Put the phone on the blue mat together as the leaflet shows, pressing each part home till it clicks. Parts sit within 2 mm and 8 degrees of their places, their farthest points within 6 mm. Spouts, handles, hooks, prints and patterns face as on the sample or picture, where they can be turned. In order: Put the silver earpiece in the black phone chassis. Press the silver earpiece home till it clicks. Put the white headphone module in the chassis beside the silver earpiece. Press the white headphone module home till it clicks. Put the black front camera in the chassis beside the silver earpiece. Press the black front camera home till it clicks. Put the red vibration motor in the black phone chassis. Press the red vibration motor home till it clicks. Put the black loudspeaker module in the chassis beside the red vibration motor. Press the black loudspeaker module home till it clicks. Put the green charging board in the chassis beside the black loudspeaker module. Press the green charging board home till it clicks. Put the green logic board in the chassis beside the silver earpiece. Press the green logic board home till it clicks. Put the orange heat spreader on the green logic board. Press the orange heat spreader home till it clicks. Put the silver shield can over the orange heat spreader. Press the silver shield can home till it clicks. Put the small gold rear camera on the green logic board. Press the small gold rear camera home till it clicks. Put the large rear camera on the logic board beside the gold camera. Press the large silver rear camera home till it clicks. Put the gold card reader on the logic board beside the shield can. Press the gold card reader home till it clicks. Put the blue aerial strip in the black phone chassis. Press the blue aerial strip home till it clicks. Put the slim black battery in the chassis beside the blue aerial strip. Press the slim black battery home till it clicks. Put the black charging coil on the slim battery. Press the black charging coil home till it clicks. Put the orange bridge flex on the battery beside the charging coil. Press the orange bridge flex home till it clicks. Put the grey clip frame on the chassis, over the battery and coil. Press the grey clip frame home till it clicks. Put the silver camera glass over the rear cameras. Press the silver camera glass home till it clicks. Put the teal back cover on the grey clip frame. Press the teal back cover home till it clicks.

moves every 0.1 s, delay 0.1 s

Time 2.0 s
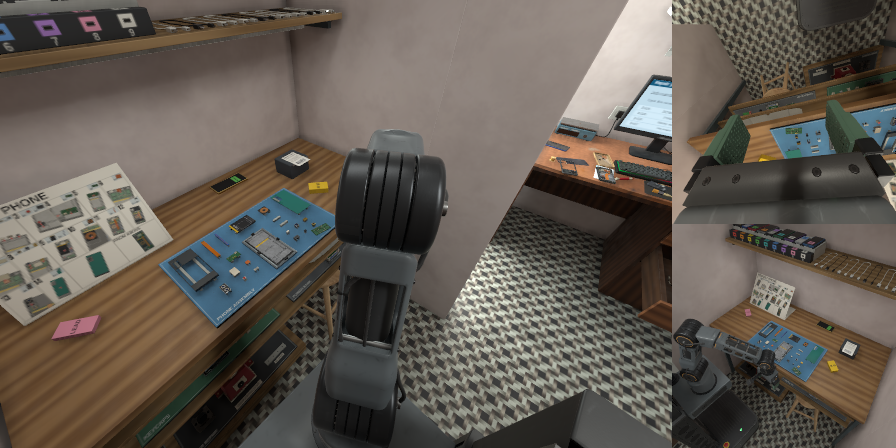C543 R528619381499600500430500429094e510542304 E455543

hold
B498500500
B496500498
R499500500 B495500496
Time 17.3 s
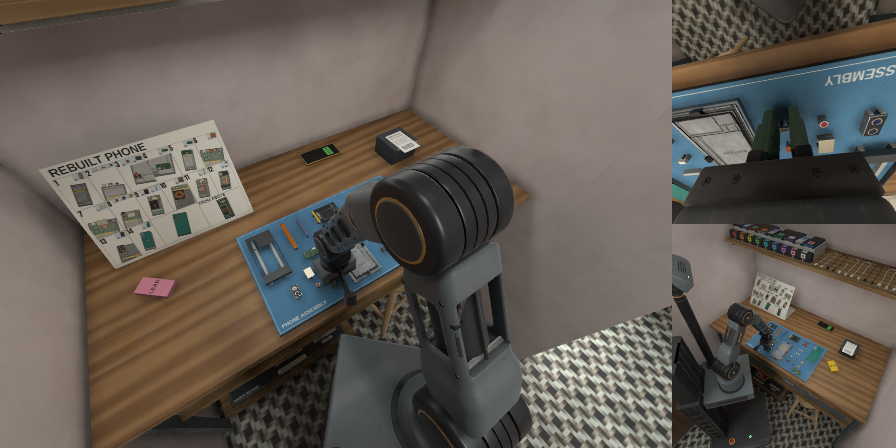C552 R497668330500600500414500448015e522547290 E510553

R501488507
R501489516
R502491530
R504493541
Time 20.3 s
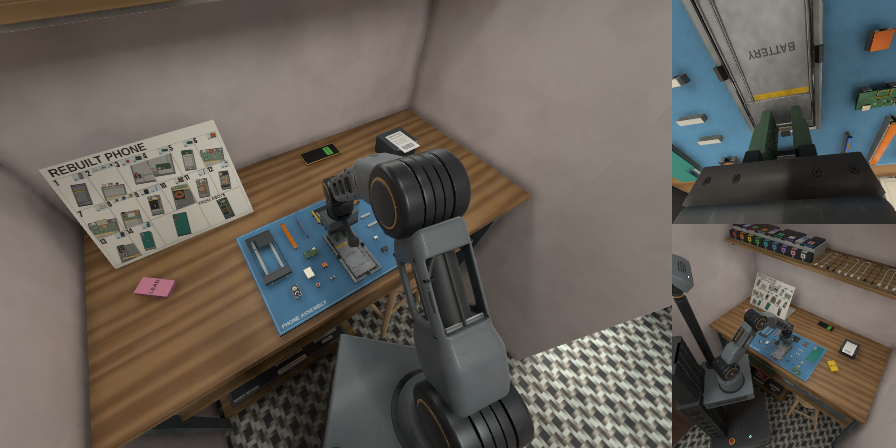C552 R500667367500600500414500448020e523560308 E510553

R505496502
R507499504
R508501504
R506503503
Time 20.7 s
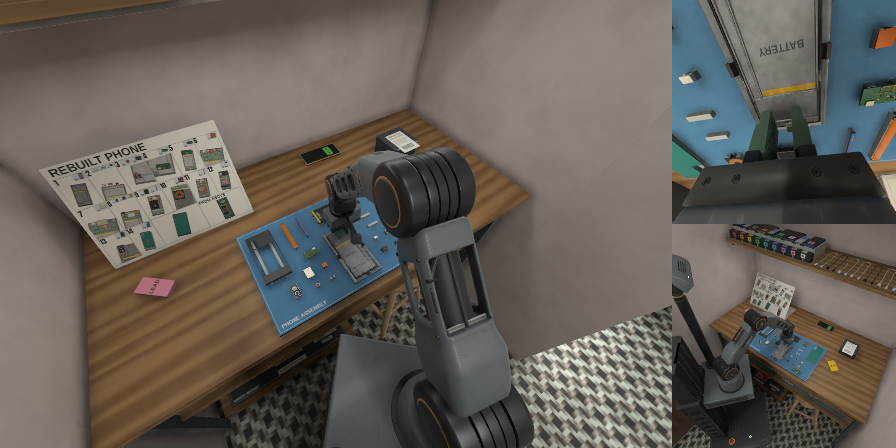C552 R502666368500600500414500448020e524560308 E510553

R503503502
R501503501
R500504500
R500505499
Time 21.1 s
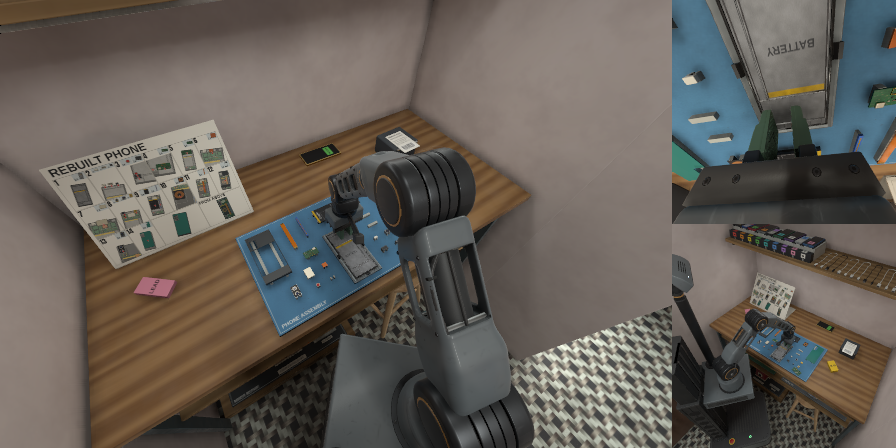C552 R503667369500600500414500448020e525561309 E510553

R500507499
R500509499
R500511499
R500513499
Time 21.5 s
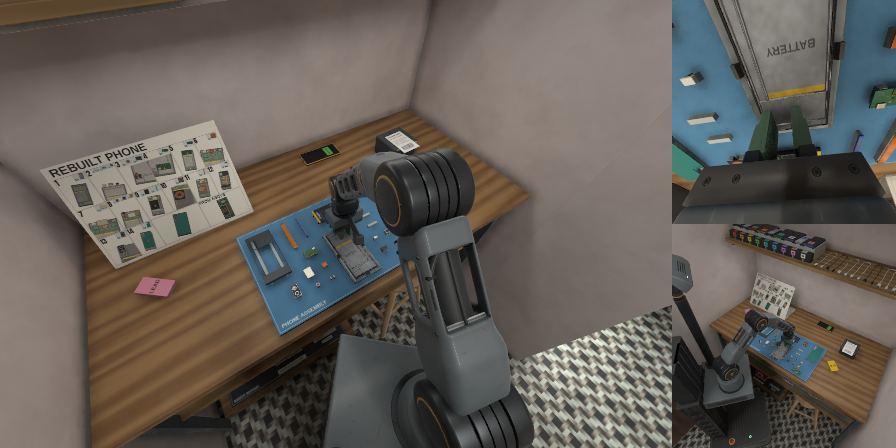C552 R503667369499600501414500448020e524561310 E510553

R500515499
R500516498
hold
R500512499
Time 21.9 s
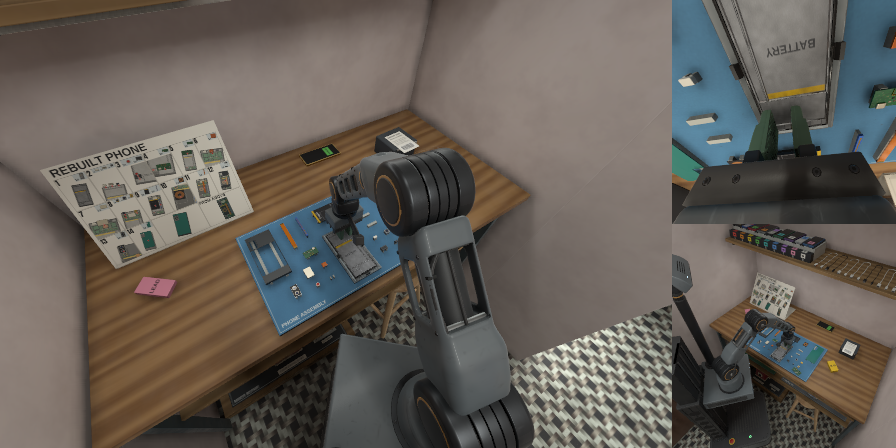C552 R503668370498600502414499448020e524561310 E510553

R500504499
R500500500
hold
hold
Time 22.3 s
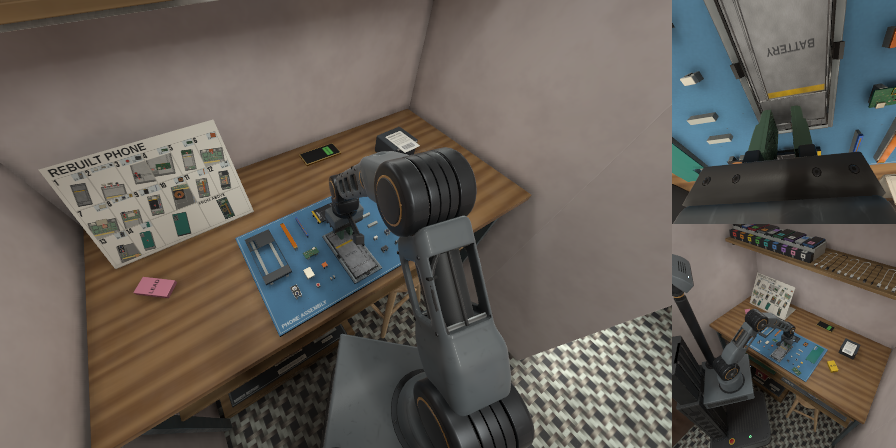C552 R503667369500600500414500448020e525561309 E510553

R500495500
R501490499500501500500
R503488499500506500500
R507490499500513500500
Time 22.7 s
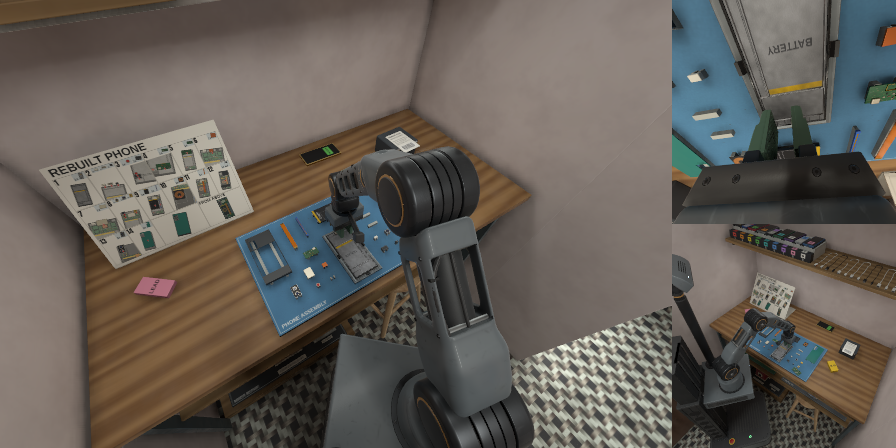C552 R504664369500600500413500452020e525559308 E510553

R512492498500523500500
R516493496500532500500
R518494496500536500500
R518495497499536500500
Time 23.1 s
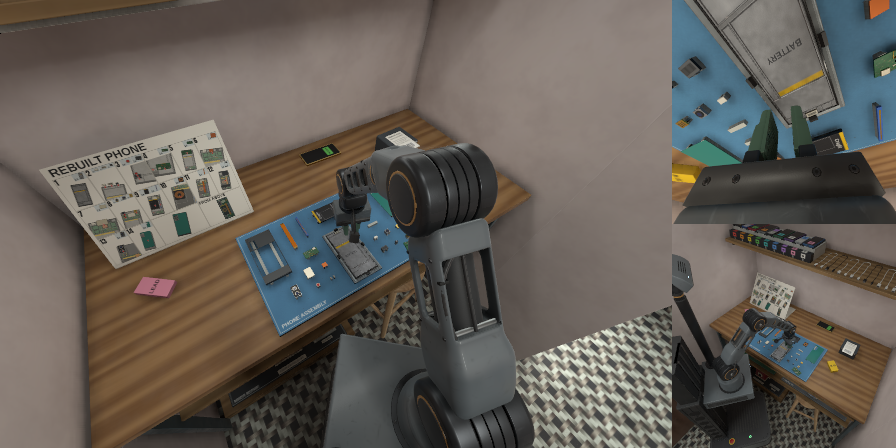C552 R510661367500600501400500493020e529556305 E510553

R518497497499536500500
R519499496500537500500
R519501496500536500500
R519503496500536500500
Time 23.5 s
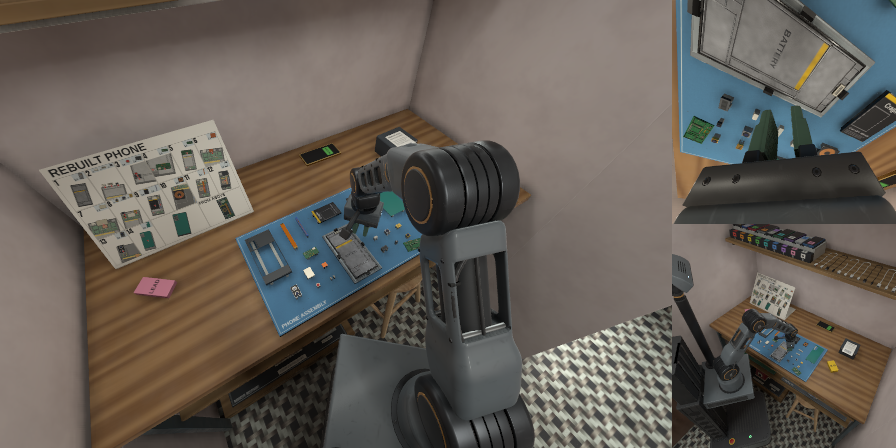C552 R518660366500600500411500545020e533554304 E510553

R519504496500537500500
R517505496500535499500
R513506497499527499500
R508506499500517500500
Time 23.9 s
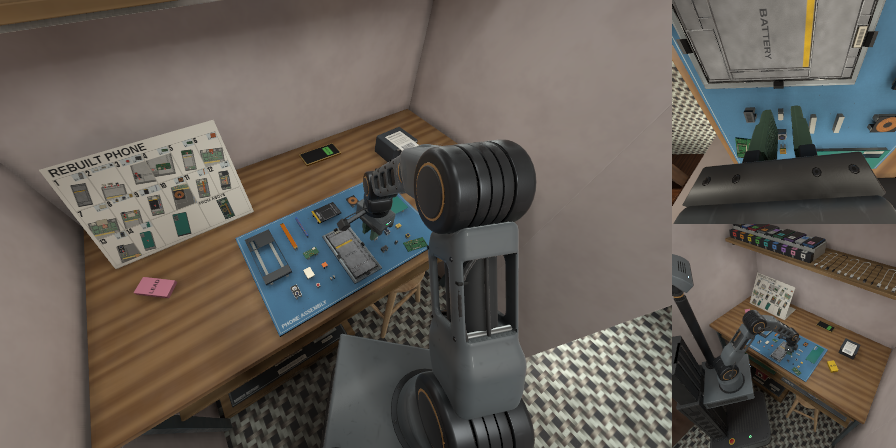C552 R525662364500600499445501584020e535554304 E510553

R504504500
R501502499500502500500
hold
R500500500
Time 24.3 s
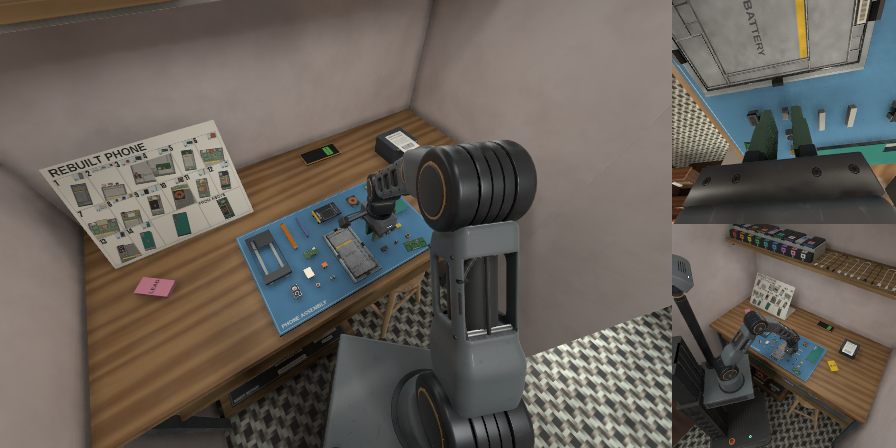C552 R526663364500600500449500586020e536554305 E510553

hold
R500504500
R500508499
R500510499
R501509500
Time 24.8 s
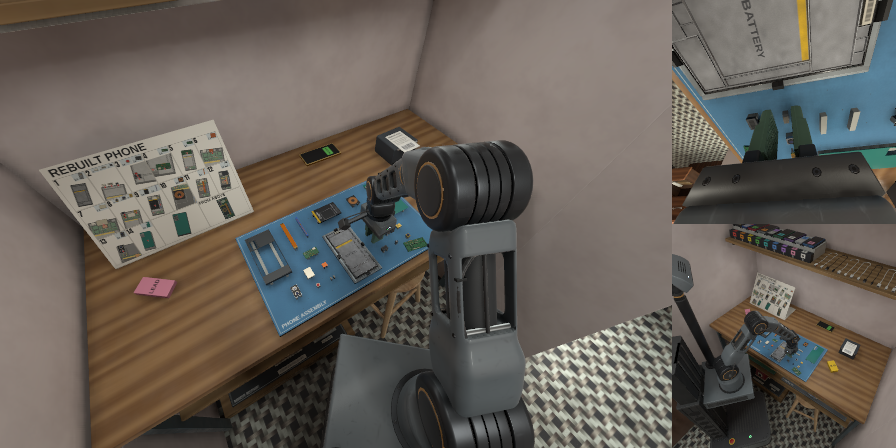C552 R526666364500600500449500586020e536555306 E510553

R501507500
R500504500
R500502500
hold
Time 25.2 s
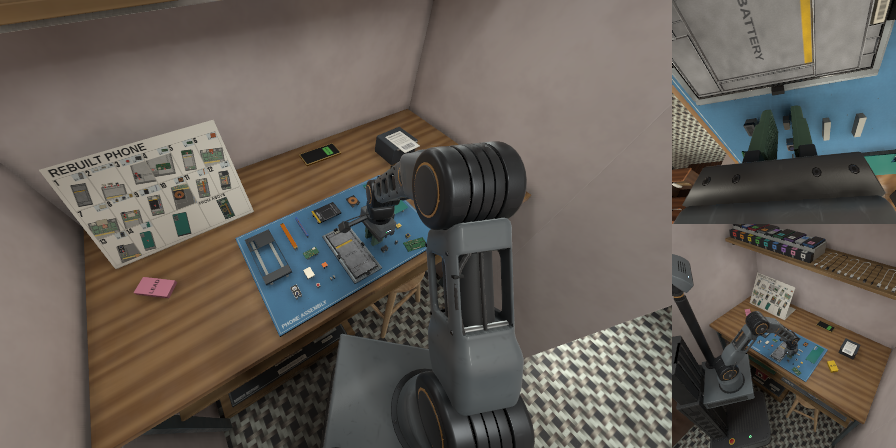C552 R526668364500600500449500586020e536556307 E510553

hold
hold
R500500500500500500486
hold
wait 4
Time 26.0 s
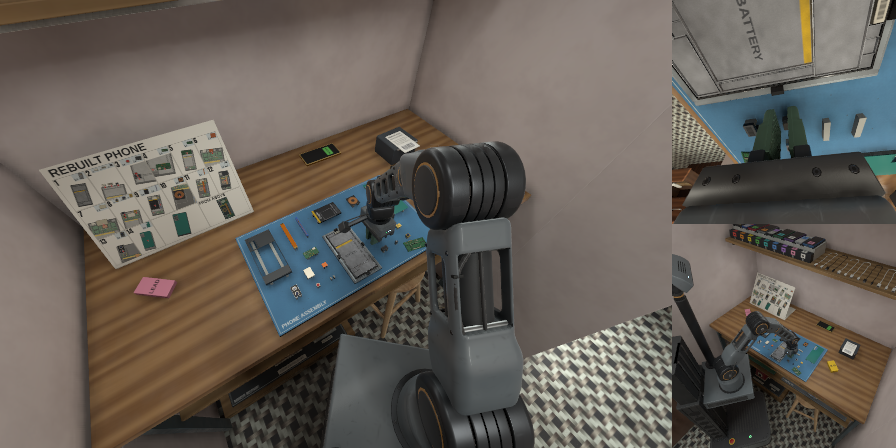C552 R526668364500600500449500586007e536556307 E510553

hold
hold
R500497500500500500497
R500492500
R496489500500500500505
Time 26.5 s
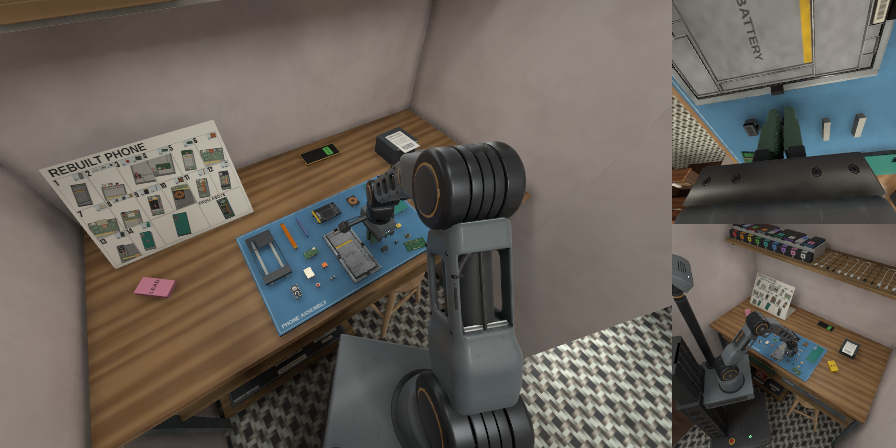C552 R526667364500600500449500586006e536556306 E510553

R490489500
R479491501
R467492501
R459495502
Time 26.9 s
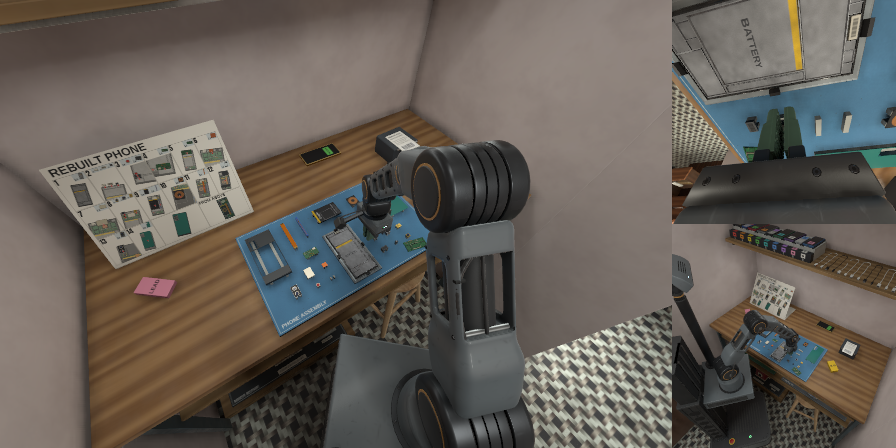C552 R520663364500600500449500586006e532555305 E510553

R457498502
R457500502
R457502502
R464505502
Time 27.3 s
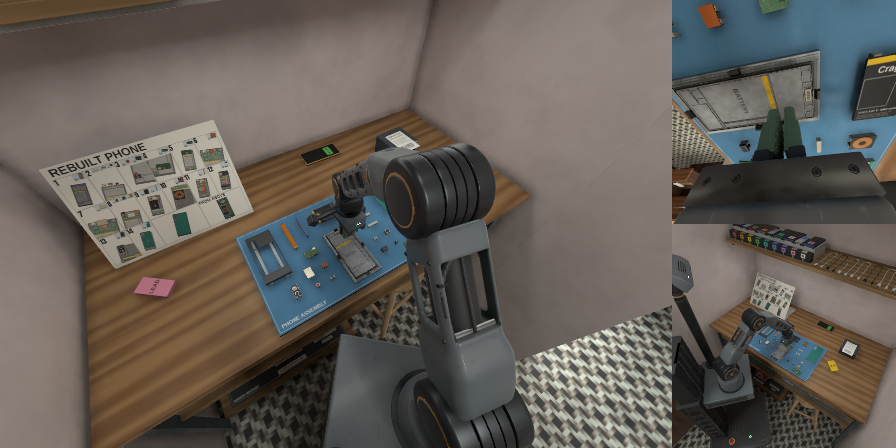C552 R501662365500600499449501586006e523558306 E510553

R476506502
R488505500
R495503499
R499501500
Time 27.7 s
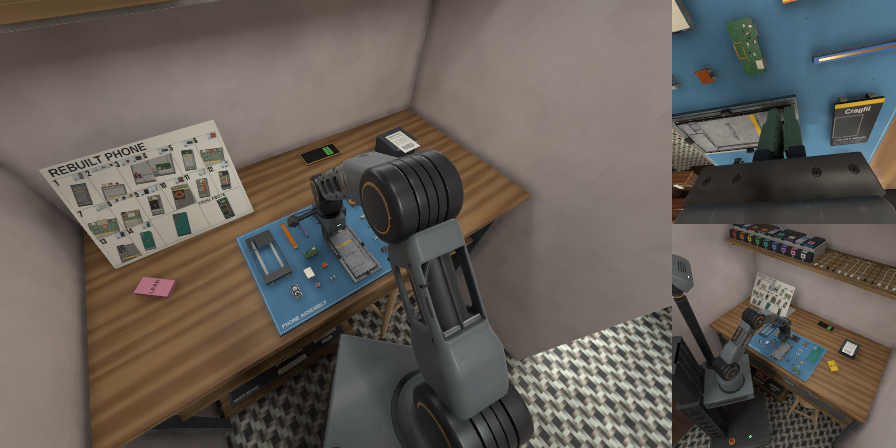C552 R492664365500600499449500586006e520560307 E510553

hold
hold
hold
R500503500
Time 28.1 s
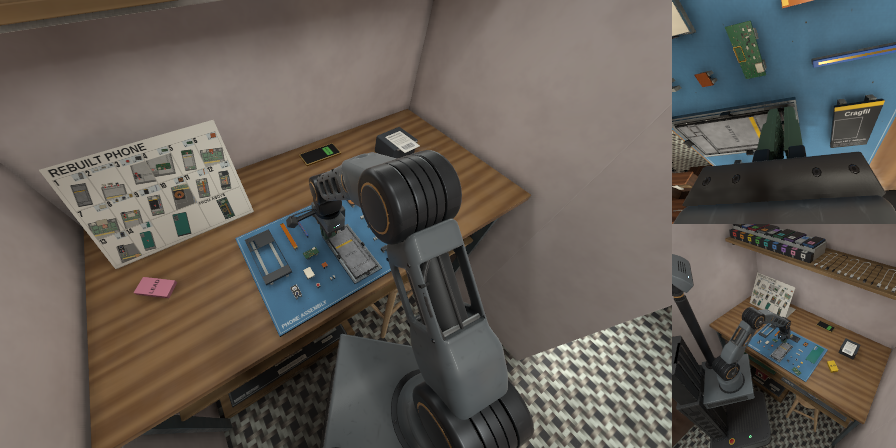C552 R492664365500600500449500586006e520560307 E510553

R501506501
R501506501
R500505501
R500504500
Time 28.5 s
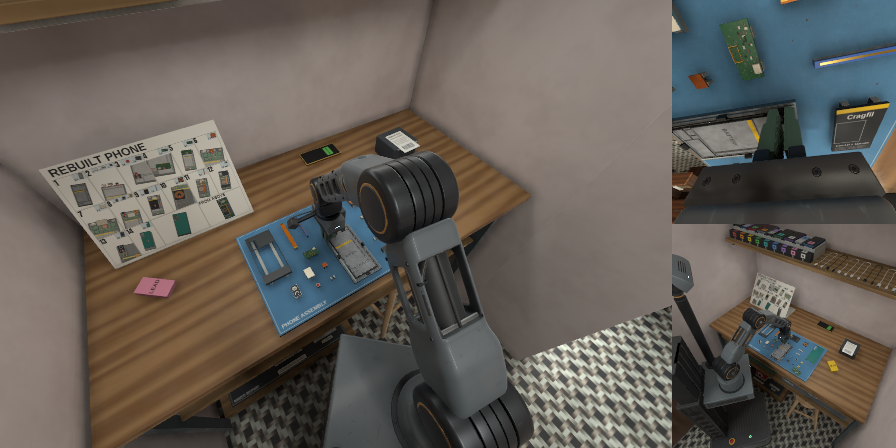C552 R492667366500600500449500586006e519562308 E510553

hold
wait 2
R500500500500500500510
R500500500500500500505
hold
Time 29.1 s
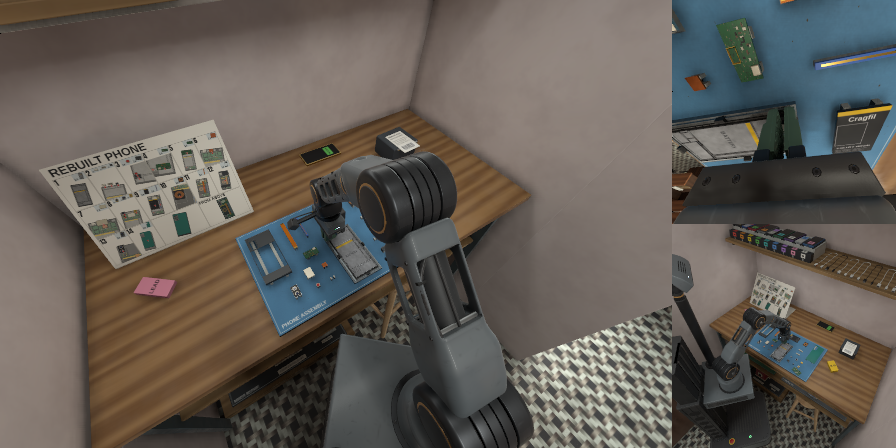C552 R492667366500600500449500586006e519562308 E510553

hold
R500498500
R500495500
R501494499
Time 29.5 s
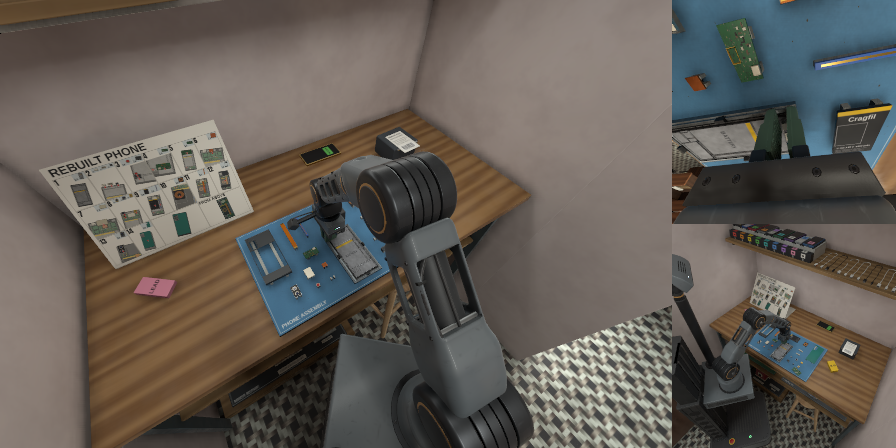C552 R492666366500600500449500586011e519562308 E510553

R502496497
R503499495
R504501495
R503502496
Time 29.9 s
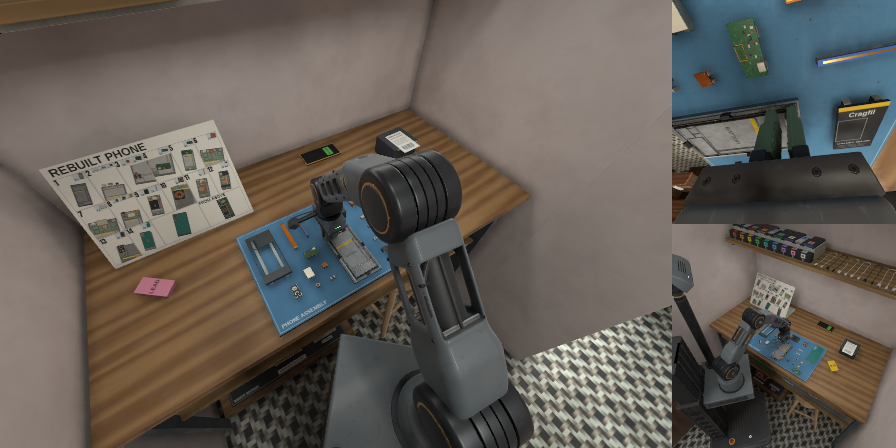C552 R493665364500600500449500586011e520560307 E510553

R501502498
R500503499
R500505499
R501506499
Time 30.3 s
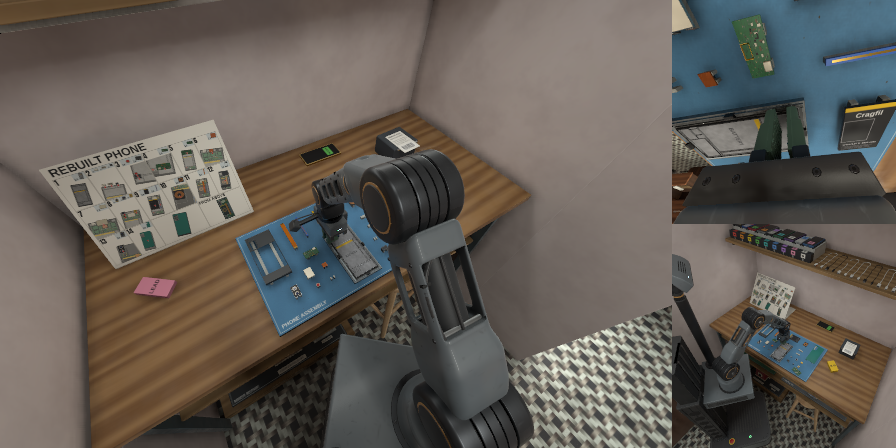C552 R493667363500600500449500586011e520560307 E510553

R501507499
R501509499
R501510499
R501512499
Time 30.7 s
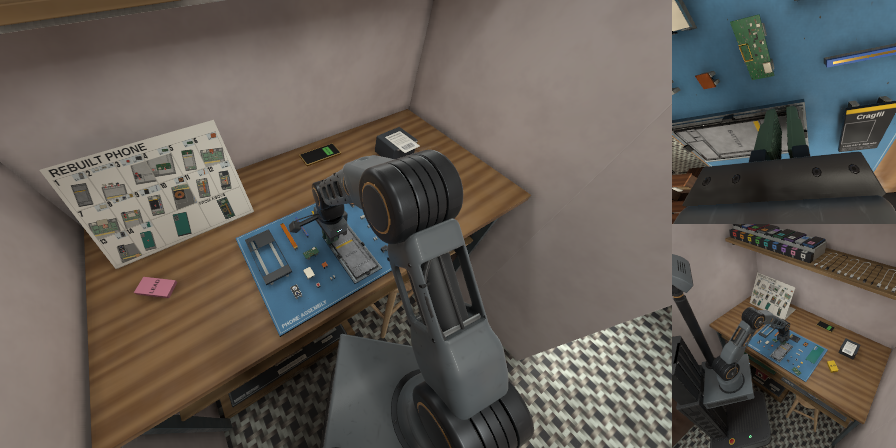C552 R493667364499600501449499586011e520560307 E510553

R501514499
R501516498
hold
R501511499
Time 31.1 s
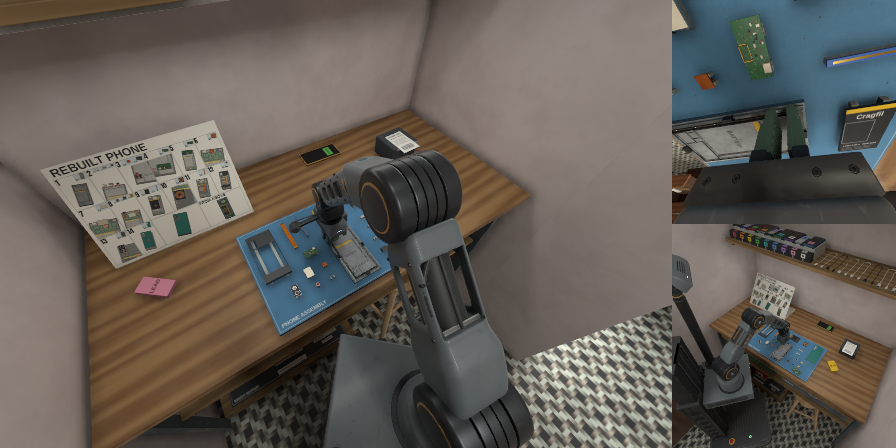C552 R493667364499600502449498586011e520560308 E510553

R501504499
R501500500
R501500500
hold
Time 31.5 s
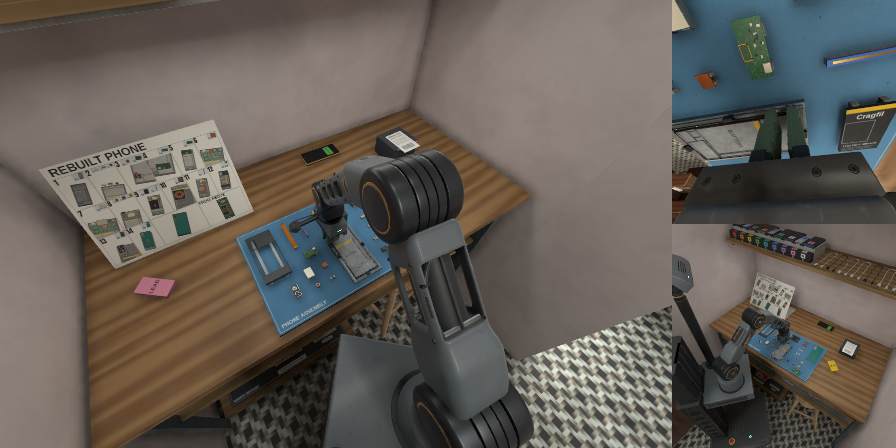C552 R493667364500600500448500586011e520560307 E510553

hold
R500495500499500500508
R501490500
R508486500
